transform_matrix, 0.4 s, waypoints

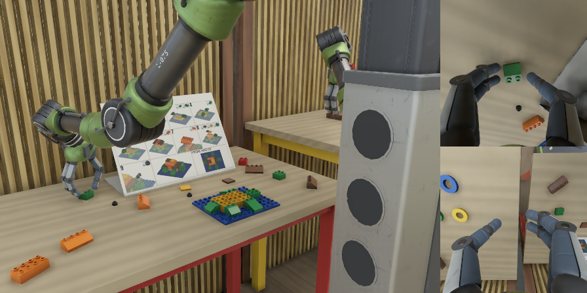R 513 -378 221, -1 0 -100, -30 95 0, 41, tips 0 -30 145, 12 29 147, -12 29 147. L 638 447 32, 0 0 -100, 44 -90 0, 44, tips 0 31 145, 12 -30 147, -12 -30 147. Base. Camera -451 475 438, 88 -38 -27, -40 -92 -1
right matrix: -0.954 -0.298 -0.009 0.513 -0.298 0.955 0.001 -0.378 0.008 0.003 -1.000 0.221; gripper: 0.041; thumb: 0.000 -0.030 0.145; index: 0.012 0.029 0.147; middle: -0.012 0.029 0.147
left matrix: 0.900 0.436 -0.004 0.638 0.436 -0.900 -0.002 0.447 -0.004 0.000 -1.000 0.032; gripper: 0.044; thumb: 0.000 0.031 0.145; index: 0.012 -0.030 0.147; middle: -0.012 -0.030 0.147
base: 0.000 0.000 0.000

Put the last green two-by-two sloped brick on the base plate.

right matrix: -0.954 -0.298 -0.009 0.513 -0.298 0.955 0.001 -0.378 0.008 0.004 -1.000 0.221; gripper: 0.042; thumb: 0.000 -0.029 0.145
left matrix: 0.898 0.440 -0.002 0.638 0.440 -0.898 -0.001 0.448 -0.003 0.000 -1.000 0.020; gripper: 0.045; index: 0.012 -0.031 0.147
